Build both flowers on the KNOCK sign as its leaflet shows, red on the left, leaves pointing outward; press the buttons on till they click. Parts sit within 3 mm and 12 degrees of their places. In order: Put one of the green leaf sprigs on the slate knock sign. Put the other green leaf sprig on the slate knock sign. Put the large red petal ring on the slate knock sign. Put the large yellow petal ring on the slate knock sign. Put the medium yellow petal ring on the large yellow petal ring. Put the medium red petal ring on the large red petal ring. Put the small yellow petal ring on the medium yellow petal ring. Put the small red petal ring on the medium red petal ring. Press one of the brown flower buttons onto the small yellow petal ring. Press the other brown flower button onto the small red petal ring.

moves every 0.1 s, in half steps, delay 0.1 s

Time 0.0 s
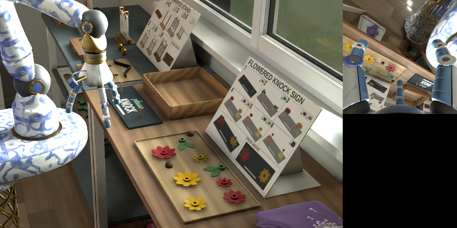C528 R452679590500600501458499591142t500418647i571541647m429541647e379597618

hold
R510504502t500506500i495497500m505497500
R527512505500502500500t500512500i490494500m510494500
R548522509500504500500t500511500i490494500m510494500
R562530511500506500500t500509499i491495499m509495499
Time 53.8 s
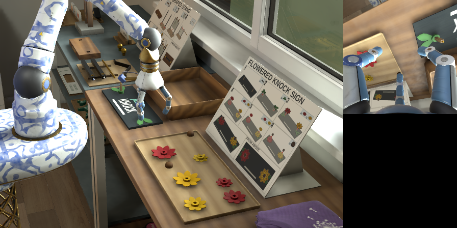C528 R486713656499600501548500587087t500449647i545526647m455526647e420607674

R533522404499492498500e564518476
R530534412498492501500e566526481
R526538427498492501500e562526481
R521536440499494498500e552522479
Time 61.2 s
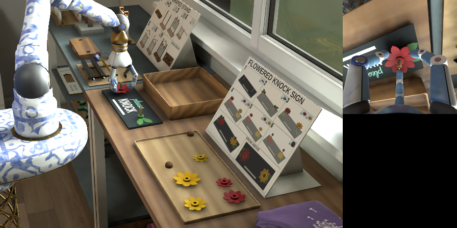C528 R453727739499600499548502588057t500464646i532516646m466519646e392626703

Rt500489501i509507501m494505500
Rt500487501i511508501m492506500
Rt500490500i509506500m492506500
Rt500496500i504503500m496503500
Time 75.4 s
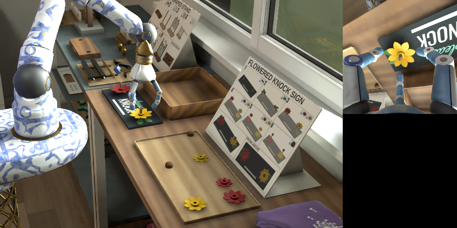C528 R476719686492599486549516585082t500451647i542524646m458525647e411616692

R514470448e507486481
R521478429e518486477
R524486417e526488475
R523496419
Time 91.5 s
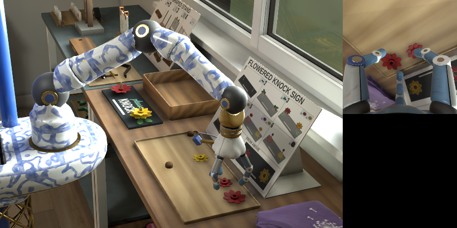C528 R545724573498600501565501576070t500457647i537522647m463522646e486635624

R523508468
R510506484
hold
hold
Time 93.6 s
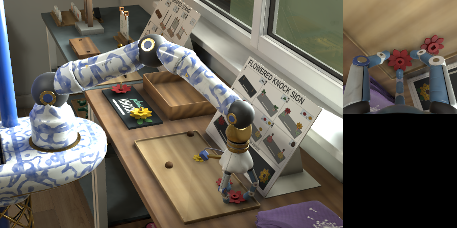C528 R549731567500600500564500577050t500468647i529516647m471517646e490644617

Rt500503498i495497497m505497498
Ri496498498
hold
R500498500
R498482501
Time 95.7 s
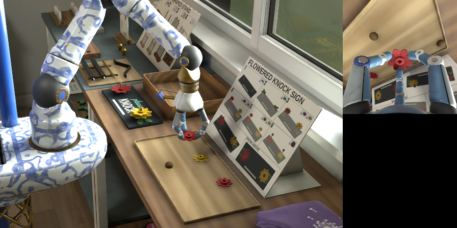C528 R515715627501600500570500572045t500471645i526513646m471516646e450611656

R444496600501502502500e432484524
R444494600501504502500e435488521
R446494599501504502500e437492520
R444492600501504502500e438494517
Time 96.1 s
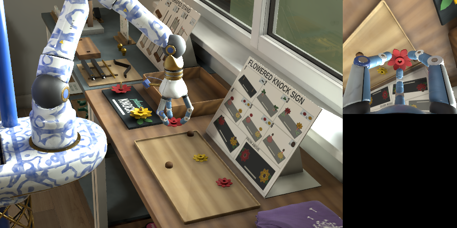C528 R503714649500600500571500570045t500471645i526513646m471516646e435608661

R444490598e439496515
R444490598500502500500e442498513
R445488597500504500500e445502514
R445486597e448506515
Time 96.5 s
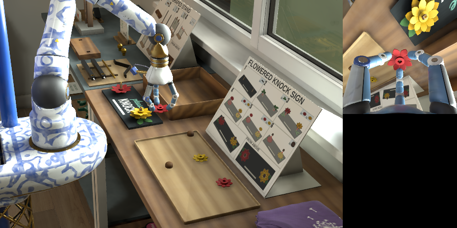C528 R491712670500600499573500568045t500471645i526513646m471516646e422607665

R444484598503502501500e451508513
R444486598503502501500e455512516
R444492598503504501500e459516521
R444498600e463520525
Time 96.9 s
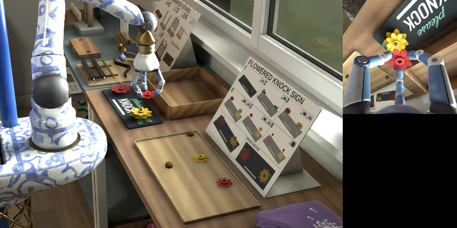C528 R480709690501600499575500567045t500471645i526513646m471516646e411609668

R445502597501502502500e468526530
R445508597501504502500
R445514597
R445520597503502501500
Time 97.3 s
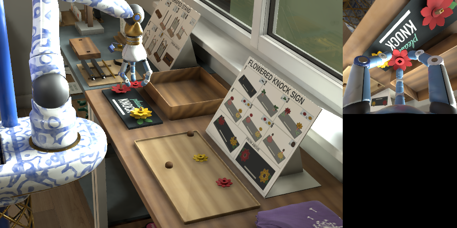C528 R468709711500600499576501564045t500471645i526513646m471516646e403615675

R446522595503502501500e477542537
R452522583
R462522570502502499500
R474520549
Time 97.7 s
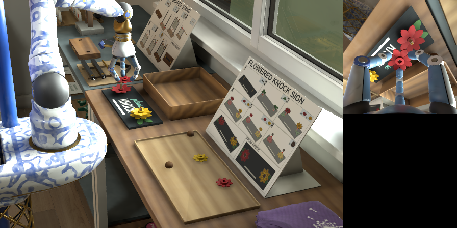C528 R456713731500600499577501563045t500471645i526513646m471516646e398623682

R483516534503502501500
R492510517
R500504504
hold
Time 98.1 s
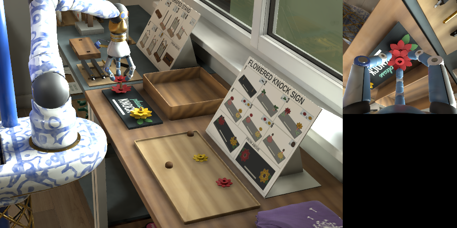C528 R452717739500600500578500562045t500471645i526513646m471516646e397627686

hold
R503502501499498503500
R505506502498498505500
R505512502
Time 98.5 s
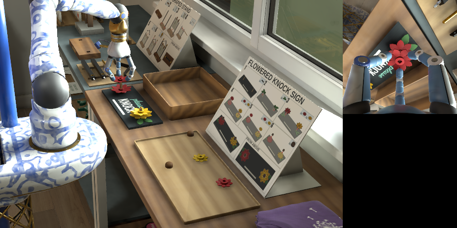C528 R452717739499600500578501562045t500471645i526513646m471516646e398628686

R503514501
R500514500
R500514500
R500516500
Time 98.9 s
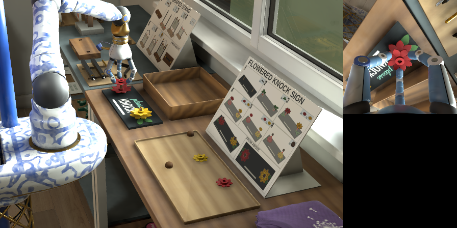C528 R453720740497600499578503563045t500471645i526513646m471516646e400629687

R500518500
R500520500
R500518500e494512507
hold
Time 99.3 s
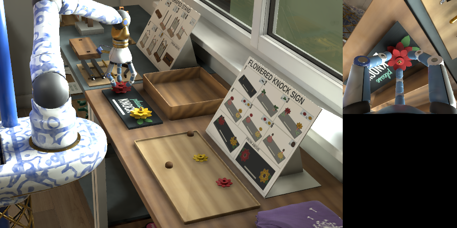C528 R453724740497600499578503563045t500471645i526513646m471515646e400630688

R500502500
hold
hold
Rt500499500i498501499m503499499
Rt500495501i502503500m499502500
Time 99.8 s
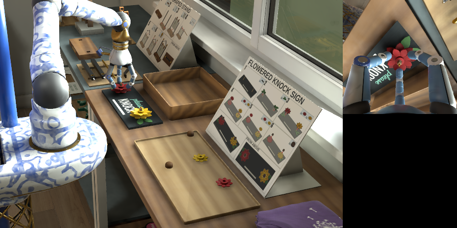C528 R453725740497600499578502563045t500471645i526513646m471515646e399632689

Rt500490502i507506501m495504501
Rt500490501i509507501m493505501
hold
Rt500497500
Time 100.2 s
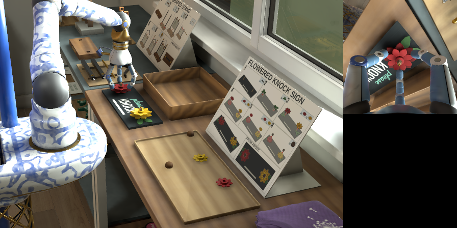C528 R453725740498600499578502563061t500461647i533519646m467519647e399632689

hold
hold
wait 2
R500480500
R501462497
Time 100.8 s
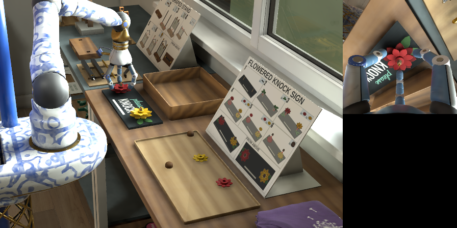C528 R453725739497600499578502563066t500459647i535520646m465520647e399632689

R506456489
R515462476
R528468456500498500500
R541472435e508468474
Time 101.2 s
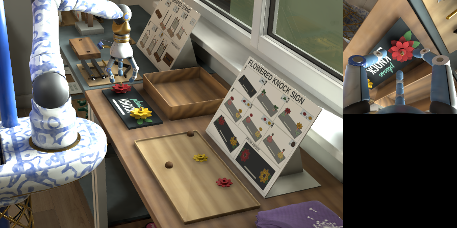C528 R455716736497600500578502563066t500459647i535520646m465520647e400627686

R550474420500498500500
R554476412
R558484406497496499500
R559494403e526472475
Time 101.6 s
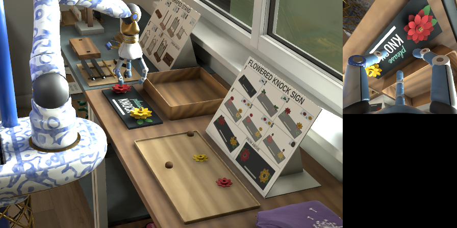C528 R466711719498600500577502564066t500459647i535520646m465520647e403619679

R560502405499496498500e528478480
R560506405e534482482
R560506405499498498500e540484482
R560506405497498499500e542486481
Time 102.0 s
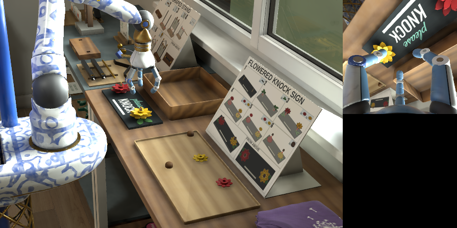C528 R478712699498600500575501566066t500459647i535520646m465520647e410613674

R560502405499496498500e545488482
R559500403
R557500404499498498500
R560502405497498499500
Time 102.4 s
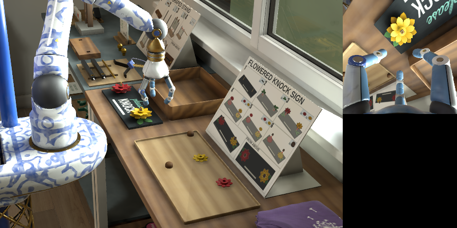C528 R490712678499600501573500568066t500459647i535520646m465520647e420610669

R560504405497496499500e556502488
R558508406e559506489
R556514406499498498500e562510487
R558518406499498498500e569514486
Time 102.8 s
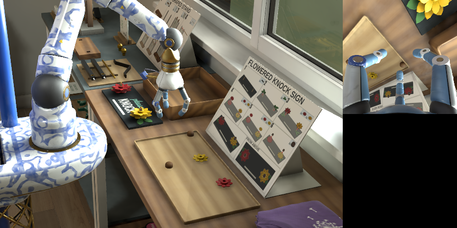C528 R503714658499600500572501570066t500459647i535520646m465520647e432610666

R558522406499496498500e572518485
R557526408e575522481
R557528408499498498500e575528477
R554528412499498498500e573530473
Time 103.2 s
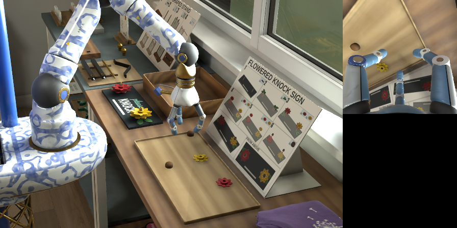C528 R515719638499600500570500571066t500459647i535520646m465520647e448613662

R548526421499498498500e566528472
R541522435499498498500e556526473
R530520451e541522479
R520516467e528516485
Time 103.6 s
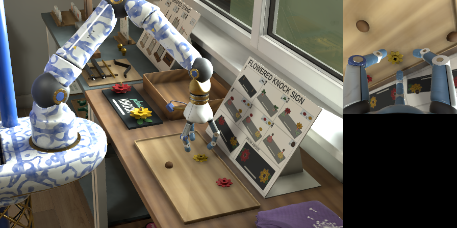C528 R525724623499600500569501572066t500459647i535520646m465520647e462620656

R510508484e514508492
Re504502498
hold
hold
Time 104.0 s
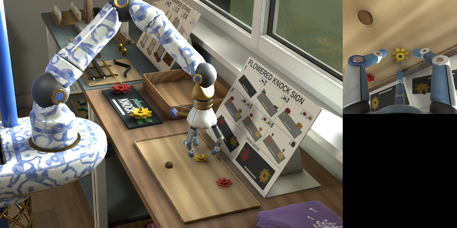C528 R527726619500600500569500572066t500459647i535520646m465520647e466622654

R498510501500498500500t500503500i498499500m503499500
R499520503t500505500i496498500m505498500
R501522502t500505500i496498500
R500520500t500501500i499499500m501499500
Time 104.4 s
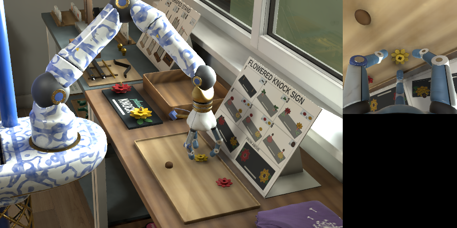C528 R527729620500600500568500573060t500463647i533519646m468519647e467623654

R498516501t500505499i494497499m506496499
R500510500t500501500i498499500m501499500
R500504500t500503499i497498499m504498499
Rt500499500i501500500m498501500
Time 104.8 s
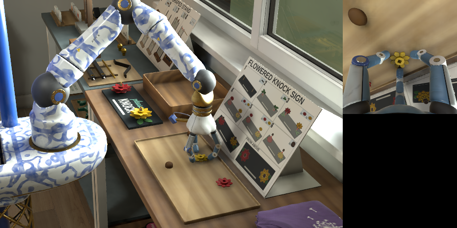C528 R527732620500600500568500573052t500466646i530517646m471517646e468624654

hold
Ri501501501
Rt500502501i499500501m502499501
Rt500507500i493497500m507496500
R502498499t500511500i490494500m510494500
R502498499501500502500t500506500i495497500m505497500
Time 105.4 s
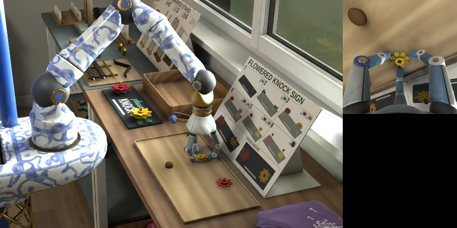C528 R527732620500600500568500573045t500470646i527516647m474515647e468624654

Rt500504499i495497498m505497498
Rt500504498i494497497m506496497
Rt500504499i495497498m506497498
hold
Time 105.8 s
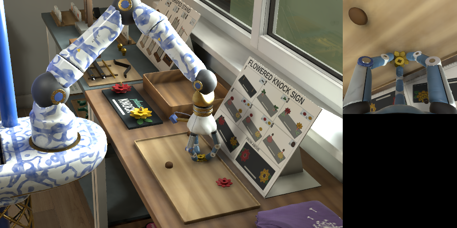C528 R527731620499600500568501573033t500476645i522512645m478512646e469624654

hold
R498484501t500503499i495498498m506497498
R495468504
R484464518500504500500
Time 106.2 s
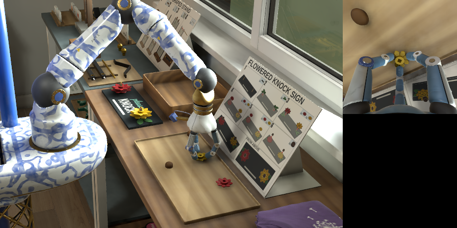C528 R527729620499600500568500573033t500477646i522512646m479512646e468624654

R470468536500508500500e458476523
R458468557500512500500e442474533
R448466570500516500500e429468532
R441466577500520500500e419468530
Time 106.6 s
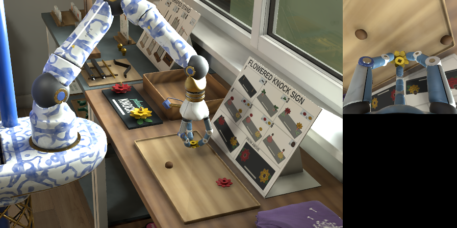C528 R520722629500600500573500568033t500477646i522512646m479512646e459618658

R436466582500520500500e416470527
R433470585501520502500e415474525
R433474585499520503500e418480522
R433478585499520503500e418484518
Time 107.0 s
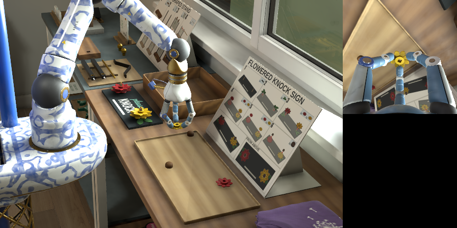C528 R506715646500600500583500556033t500477646i522512646m479512646e441611664

R432480588501520502500e417488516
R432482588501520502500e422494516
R434488587500520500500e424500517
R433502585500520500500e432508520
